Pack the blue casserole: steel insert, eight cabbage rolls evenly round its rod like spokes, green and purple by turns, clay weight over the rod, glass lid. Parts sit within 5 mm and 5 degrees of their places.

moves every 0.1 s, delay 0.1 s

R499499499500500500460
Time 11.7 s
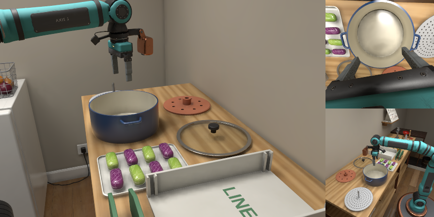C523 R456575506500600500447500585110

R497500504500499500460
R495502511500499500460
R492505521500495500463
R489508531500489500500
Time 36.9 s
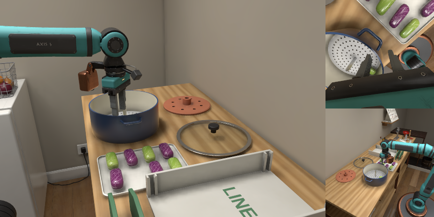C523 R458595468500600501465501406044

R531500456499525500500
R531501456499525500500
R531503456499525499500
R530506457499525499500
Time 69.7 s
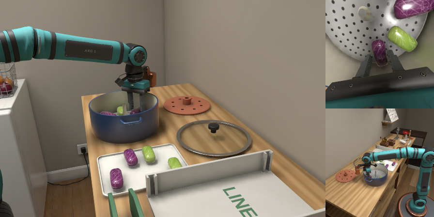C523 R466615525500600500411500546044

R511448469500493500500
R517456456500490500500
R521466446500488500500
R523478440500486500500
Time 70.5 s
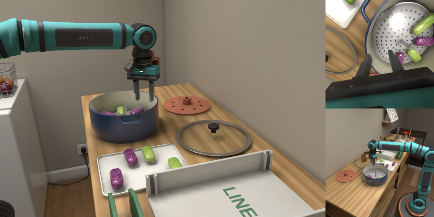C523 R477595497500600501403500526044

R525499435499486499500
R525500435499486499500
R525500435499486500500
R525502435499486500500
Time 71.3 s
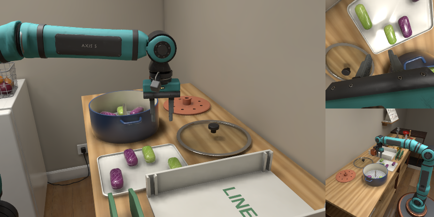C523 R495596452500600501400500492044

R522528444499486500500
R518537454499489499500
R513541465499492499500
R507539479
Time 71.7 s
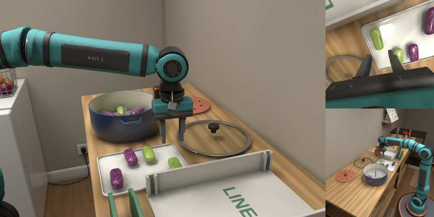C523 R502606434500600501403500477044

R503530489
R500518496
hold
R499502500
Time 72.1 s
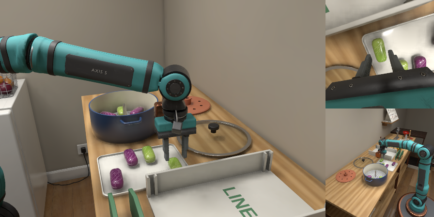C523 R504616430500600500403500475044

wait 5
R498498501
hold
hold
R499505501
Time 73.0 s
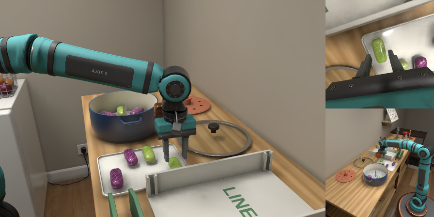C523 R503616430500600500403500475044

R499511502
R499517502
R499519501500500500497
R498517500
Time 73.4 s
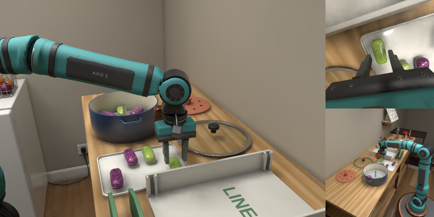C523 R504619430500600500403500475044

R498514500
R498508500500500500497
R499503501
R499500501500500500497
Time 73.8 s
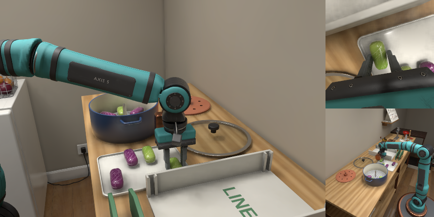C523 R503625430500600500403500475038

hold
R499499500
R499499500500500500497
hold
hold
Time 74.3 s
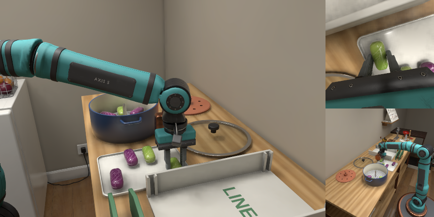C523 R503625430500600500403500475034

hold
R499499500500500500497
R499499500500500500496
R499499500500500500508
hold
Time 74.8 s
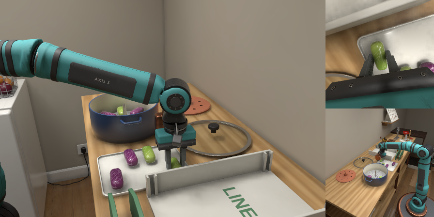C523 R503625430500600500403500475031

R499499500500500500508
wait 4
R499490501
R498481501
R497465504500501499500
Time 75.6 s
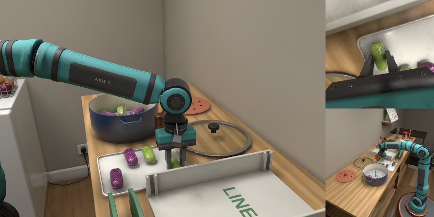C523 R504625430499600500403499475030

R496453508500502499500
R494448515500508500500
R492448522500514500500
R489455528500520500500
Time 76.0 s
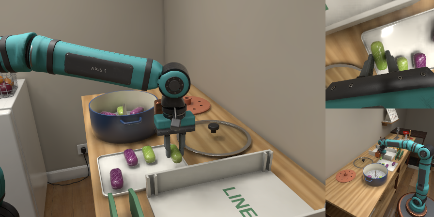C523 R503612432500600500403500477030

R487462533500523500500
R486471537500524500500
R486477539500525500500
R485482541501525500500
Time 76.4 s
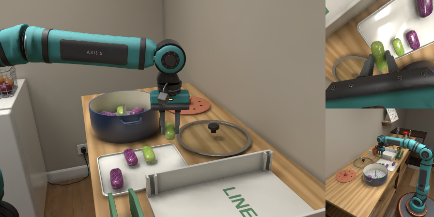C523 R500600441500600500400500498030

R484485542501525500500
R484488543501525499500
R484491544500525499500
R484494545500524500500
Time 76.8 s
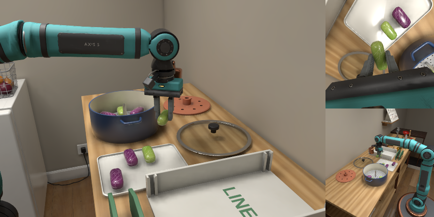C523 R495594456500600500405500530030

R483496545500524500500
R484497545500525500500
R483498545501525500500
R484498544501525500500
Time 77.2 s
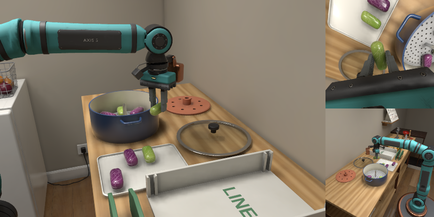C523 R490593471500600499417500555030

R483499544501525500500
R484498544500525500500
R483499545500525500500
R484499545500524500500
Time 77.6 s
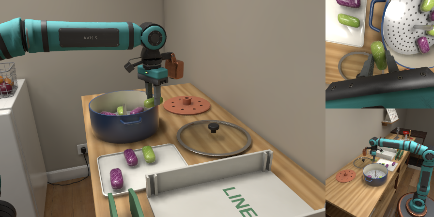C523 R485593485500600500436500577030

R484499545500524500500
R483498546501522500500
R483498547501519500500
R485498542501513500500
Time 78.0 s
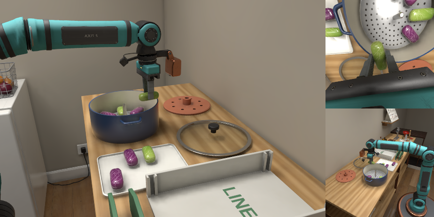C523 R480593500500600499459500591030

R488499533
R492499520
hold
hold
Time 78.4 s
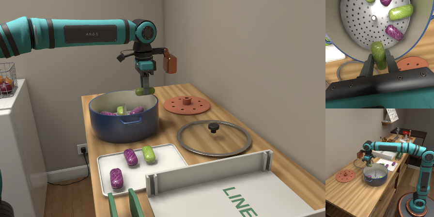C523 R477593512500600500470500595030

hold
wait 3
R500499498
hold
hold
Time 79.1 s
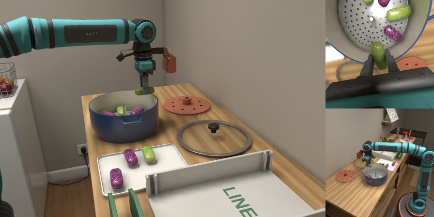C523 R476593513500600500470500595030

hold
hold
R499505500
R499514500
R499527500
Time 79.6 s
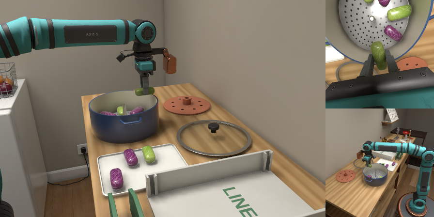C523 R476594513500600500470500595030

R500537499
R500546499
R500550499500500499500
R499546499
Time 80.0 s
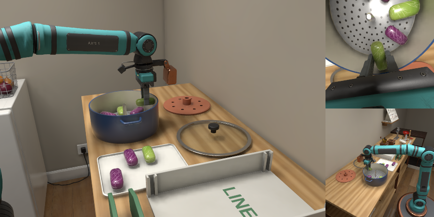C523 R476604513499600500470500595030

R499538499
R499527500
R499519500
R499510500
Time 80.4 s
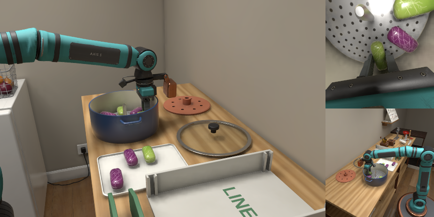C523 R476619513500600500470500595030

hold
hold
hold
R499499499500500500513
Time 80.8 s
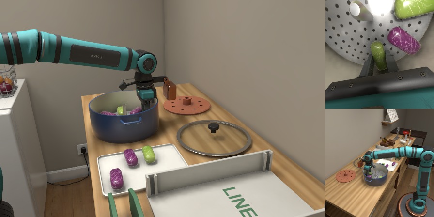C523 R476621513500600500470500595030

hold
hold
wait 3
R499491500
R499481499
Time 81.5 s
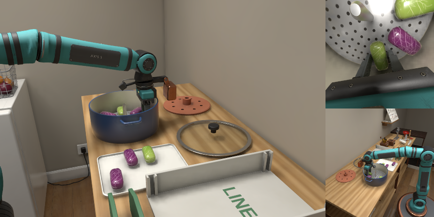C523 R476621513500600500470500595043

R499467496500502500500
R498456491500504500500
R498453483500510500500
R496456476500516500500
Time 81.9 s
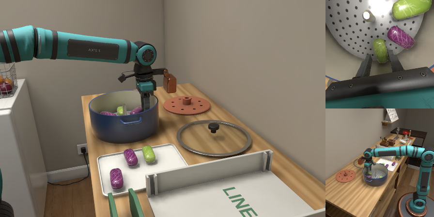C523 R476611511500600500472500596043

R496464469500521500500
R495472466500523500500
R495479463500524500500
R494483461500524500500
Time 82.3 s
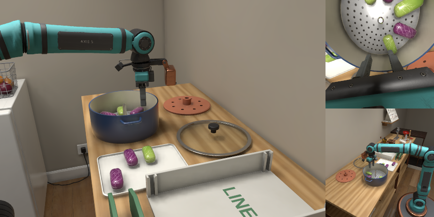C523 R475599502500600500495500600043

R494487460499524500500
R494490459499524500500
R494493458499524500500
R494496458500524500500
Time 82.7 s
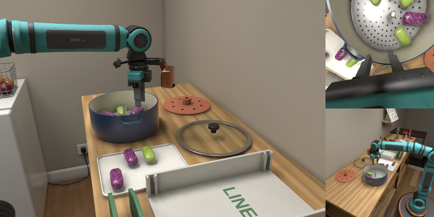C523 R473596489500600500523500597043

R494497457500524500500
R494499458500524500500
R494500458499524500500
R493502458499524500500
